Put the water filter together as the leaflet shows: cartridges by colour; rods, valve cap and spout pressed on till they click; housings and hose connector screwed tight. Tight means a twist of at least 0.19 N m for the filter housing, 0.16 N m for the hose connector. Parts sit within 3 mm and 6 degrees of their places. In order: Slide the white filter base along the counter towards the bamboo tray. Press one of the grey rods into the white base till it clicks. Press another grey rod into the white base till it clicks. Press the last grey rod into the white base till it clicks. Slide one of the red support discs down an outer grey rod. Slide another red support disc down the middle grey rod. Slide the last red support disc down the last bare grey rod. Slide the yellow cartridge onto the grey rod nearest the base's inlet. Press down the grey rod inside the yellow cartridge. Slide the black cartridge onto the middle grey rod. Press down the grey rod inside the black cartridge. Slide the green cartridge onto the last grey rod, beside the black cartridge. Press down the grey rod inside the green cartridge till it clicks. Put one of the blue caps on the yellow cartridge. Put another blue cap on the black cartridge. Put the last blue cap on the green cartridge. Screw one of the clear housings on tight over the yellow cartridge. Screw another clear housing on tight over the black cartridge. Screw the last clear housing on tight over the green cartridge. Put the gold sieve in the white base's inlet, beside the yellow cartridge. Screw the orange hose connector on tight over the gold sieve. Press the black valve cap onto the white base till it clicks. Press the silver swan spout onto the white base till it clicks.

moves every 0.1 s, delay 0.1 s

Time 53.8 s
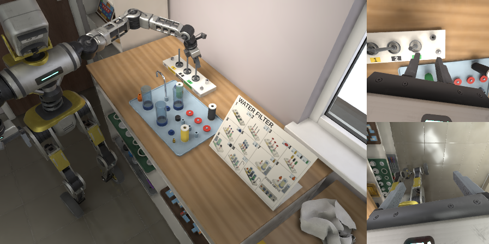C548 R348706397500600500433500426110e276653391 L520736568528595509533499406036e437676587

L500518448501509496500
L500518447501509496505
L501517448500510497500
L501517448500510497505
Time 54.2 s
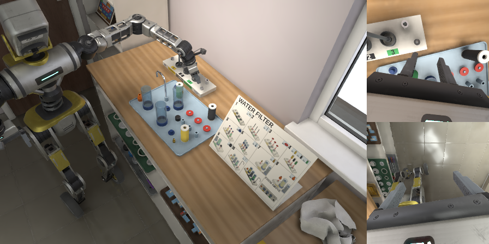C548 R348706397500600500433500426110e276653391 L521744545535593506519499402046e443682582

L500518448500510496500
L500518447500510496505
L500518447500509496500
L501517449501509496503e514519472
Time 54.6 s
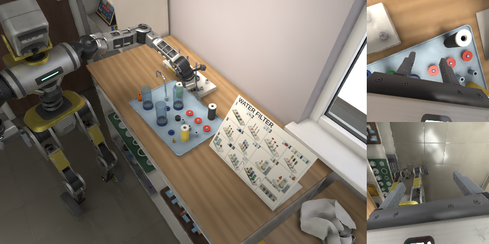C548 R348706397500600500433500426110e276653391 L521752522540592500504499400056e449691574

L501519455501508496500e512516473
L500522464500507497500
L499522478
L500518491500502499500
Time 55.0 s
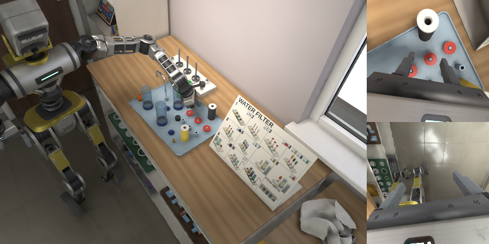C548 R348706397500600500433500426110e276653391 L521760502545589496492500400059e454699562

L500510498
L500503500
L500500500
hold
L500501500
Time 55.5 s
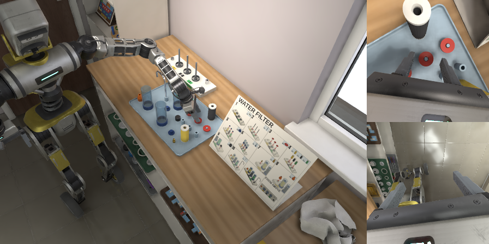C548 R348706397500600500433500426110e276653391 L521765500545589495490500400059e455701560

L500508500
L500516501
L500518501
L500514500
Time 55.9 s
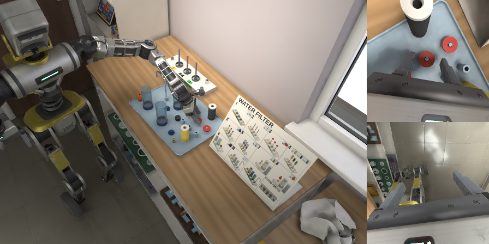C548 R348706397500600500433500426110e276653391 L521770500545589495490500400059e454703559

L500509500
L500505500
L500502500
hold
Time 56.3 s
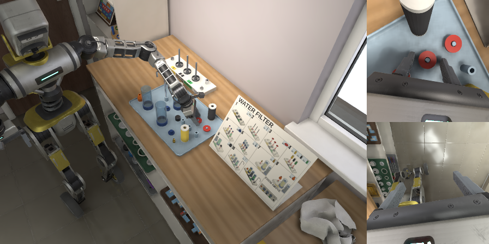C548 R348706397500600500433500426110e276653391 L521773500545589495490500400059e454704558

L500500500500500500471
hold
hold
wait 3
L500493500
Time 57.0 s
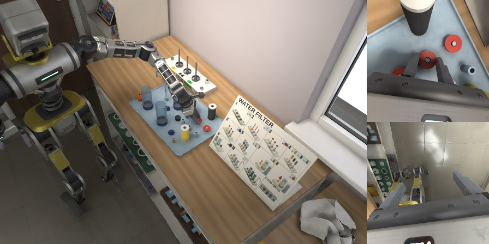C548 R348706397500600500433500426110e276653391 L521773500545589495490500400038e454704558

L500484502
L498472508500499500500
L496465517500498501500
L494466531500497501500
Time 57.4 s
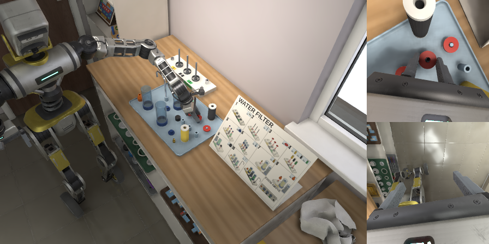C548 R348706397500600500433500426110e276653391 L521767502546589496491500400038e454701561

L491471542500496500500
L489474547500496500500
L489474547500496500500
L490476548500495501500
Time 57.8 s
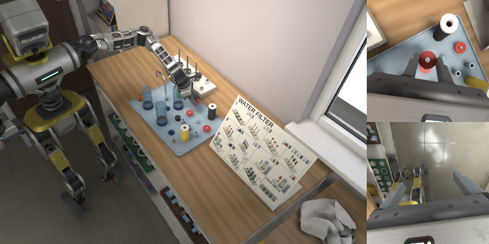C548 R348706397500600500433500426110e276653391 L517753518546589498496500400038e448690575

L490478548500495501500
L489480549500496500500
L488483550500496500500
L489486551500496500500e470473518
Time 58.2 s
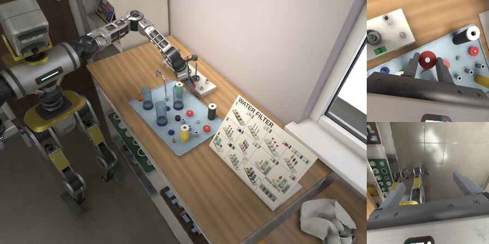C548 R348706397500600500433500426110e276653391 L512743539546589501503499400038e437675587

L489489552500495501500e471478515
L489491553500495500500
L488492553501496500500
L487494553501496500500
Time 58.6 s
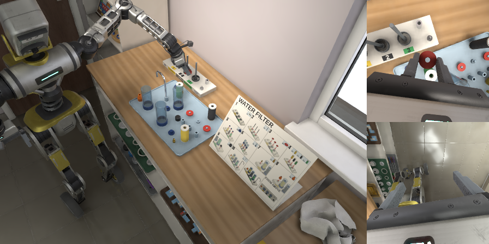C548 R348706397500600500433500426110e276653391 L508738562545589504510499400038e424664594

L488494554500495500500
L488495554500495500500
L488495554500496500500e478497507
L488494554500496500500e480502507
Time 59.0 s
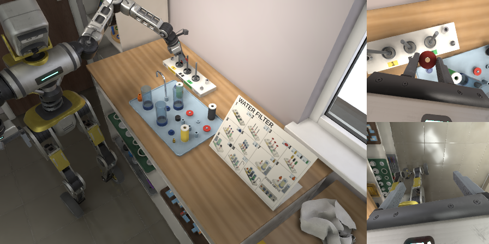C548 R348706397500600500433500426110e276653391 L502735585545589507516500401038e413658597

L488494553500495501500e482503506
L489495551501495501500e486505505
L490497545501496500500
L493503531
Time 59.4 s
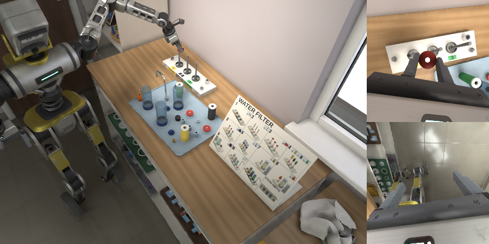C548 R348706397500600500433500426110e276653391 L497733608544589510523500403038e405659600

L497508515500499500500
L499507504
L500503501
L500500500
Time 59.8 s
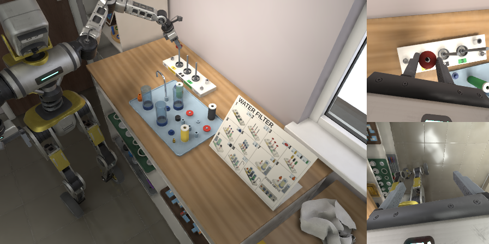C548 R348706397500600500433500426110e276653391 L495735617544589511525500403038e404661601

hold
hold
L500504500
L499509500
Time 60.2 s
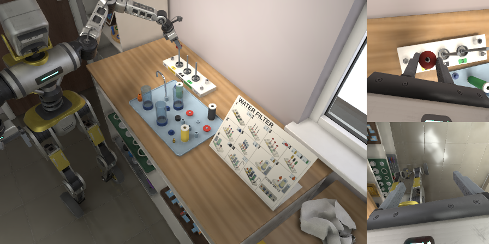C548 R348706397500600500433500426110e276653391 L495735617544589511525500403038e404661601

L500511500
L500512500
L500515500
L500519500
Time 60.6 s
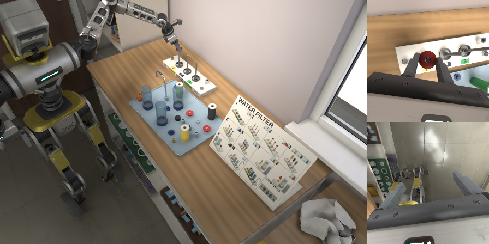C548 R348706397500600500433500426110e276653391 L495740617544589511525500403038e405662601

L500526500
L500532500
L500534499
L500533500e512514499
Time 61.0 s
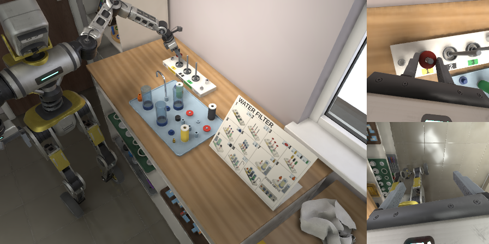C548 R348706397500600500433500426110e276653391 L495752617544589511525500403038e409666601

L500528501e510513499
L500522500e509511499
L499515500
L500508500
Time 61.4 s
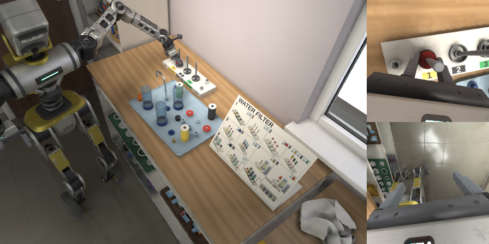C548 R348706397500600500433500426110e276653391 L495764617544589511525500403038e414671600

L500503500
hold
hold
hold
L500500500500500500517
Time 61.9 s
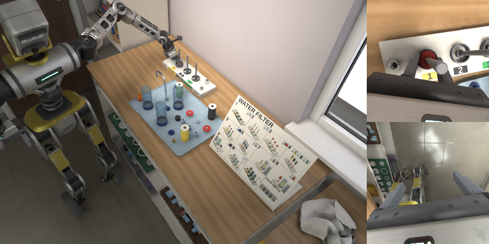C548 R348706397500600500433500426110e276653391 L495765617544589511525500403038e415672600

hold
hold
hold
L500492500
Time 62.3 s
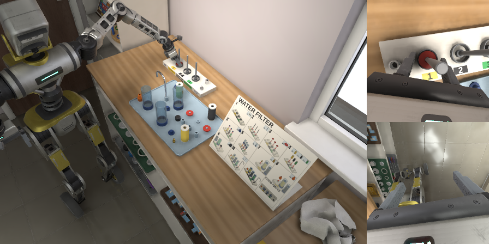C548 R348706397500600500433500426110e276653391 L495765617544589511525500403055e415672600

L500480500
L500467500
L500457500
L500453500
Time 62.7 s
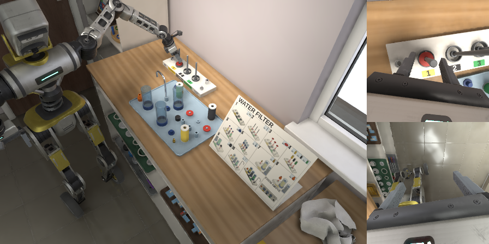C548 R348706397500600500433500426110e276653391 L495755617544589511525500403055e411668601

L500452500e482486501
L501456494500499500500e486487500
L502464485500497500500
L505477471500494500500
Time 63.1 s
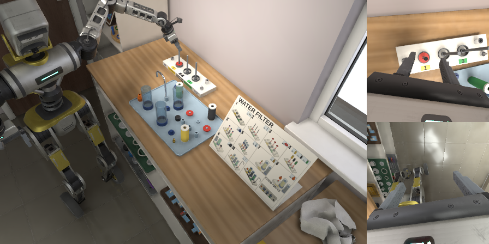C548 R348706397500600500433500426110e276653391 L495735615544589512526500404055e404661601

L507491458500492500500
L508500450500490500500
L509502448499490500500e521493491
L508502448499490500500e523501492
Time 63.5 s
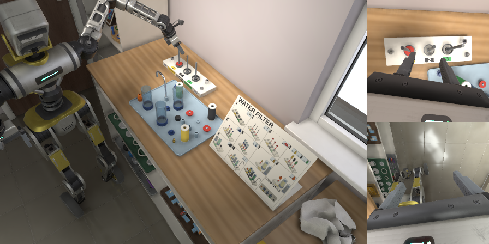C548 R348706397500600500433500426110e276652391 L498731596542589518538500408055e408653597

L508502448500489500500e526505492
L508502448500489500500e529511492
L508501448500490500500
L508501448499490500503
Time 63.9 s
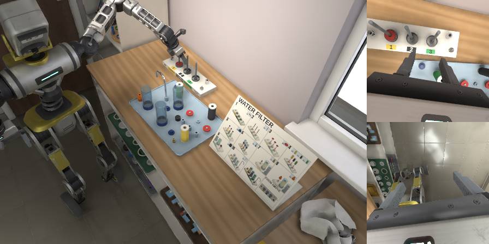C548 R348706397500600500433500426110e276653391 L501732574538589524552500415055e420655593

L508501448499489500500
L508502448500489500500
L508502448500490500500
L508501449500490500500
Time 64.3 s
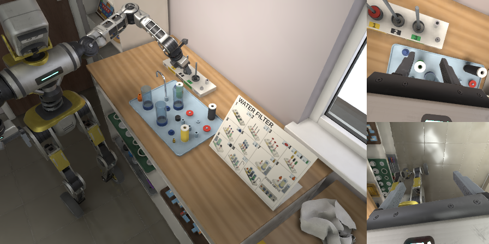C548 R348706397500600500433500426110e276653391 L505732551534589529565500424058e435669588

L508501449500490499500
L507503450500490500500e531551453
L506507453501491500500
L506513459501493500500
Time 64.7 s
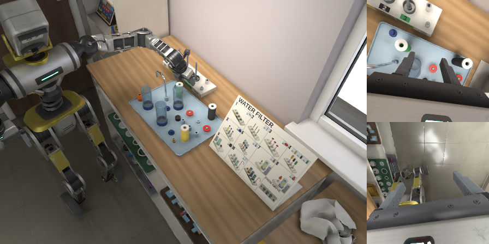C548 R348706397500600500433500426110e276653391 L508733529529590534576500435058e450694572

L504522467500494500500e512514468
L503530477500495499500e506510479
L503538486
L501545492500499500500
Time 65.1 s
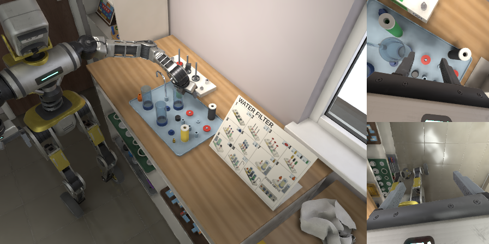C548 R348706397500600500433500426110e276653391 L510743516527589537581500442058e456702557

L500547497
L500541499
L500530500
L500518500
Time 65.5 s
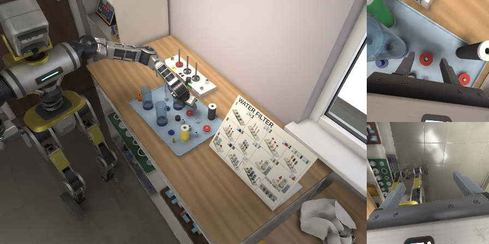C548 R348706397500600500433500426110e276653391 L510762515526589537582500442058e454709554

hold
hold
hold
hold
L500508500
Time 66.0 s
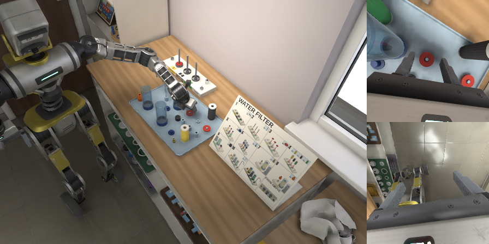C548 R348706397500600500433500426110e276653391 L510765515526589537582500442058e454710553

L500516499
L500518499
L500514500
L499509500
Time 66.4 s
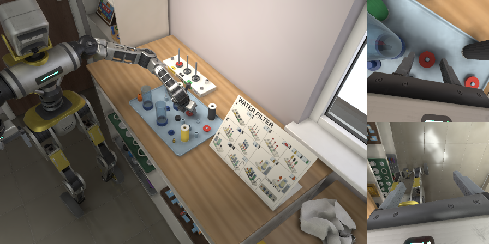C548 R348706397500600500433500426110e276653391 L510770515526589537582500442058e453712552

L500505500
hold
L500501500
L500500500500500500472
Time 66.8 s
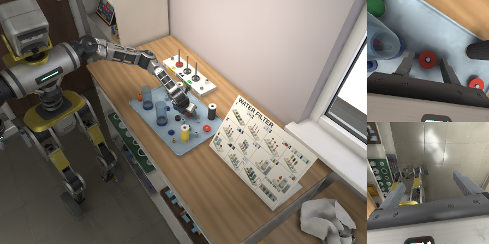C548 R348706397500600500433500426110e276653391 L510773515526589537582500442058e453713552

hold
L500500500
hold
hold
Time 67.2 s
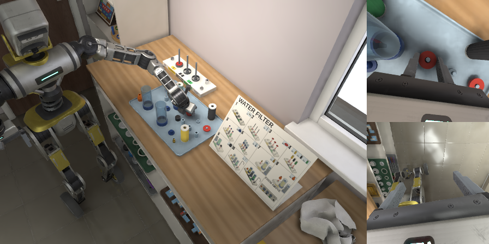C548 R348706397500600500433500426110e276653391 L510773515526589537582500442038e453713552

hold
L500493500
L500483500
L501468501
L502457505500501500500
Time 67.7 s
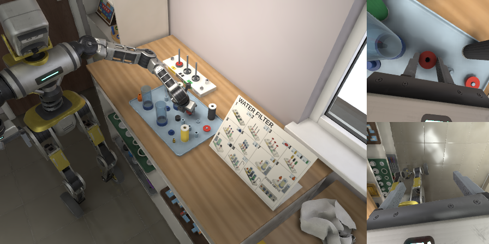C548 R348706397500600500433500426110e276653391 L510768515526589537581500442038e453712553

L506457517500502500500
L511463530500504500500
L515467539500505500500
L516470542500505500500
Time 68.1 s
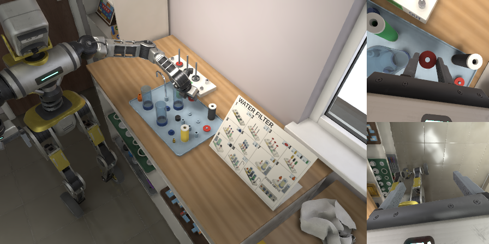C548 R348706397500600500433500426110e276653391 L513750524528589536579500438039e454704560

L513473544500506500500
L510476546500506500500
L505480547500506500490
L501483548500506500500
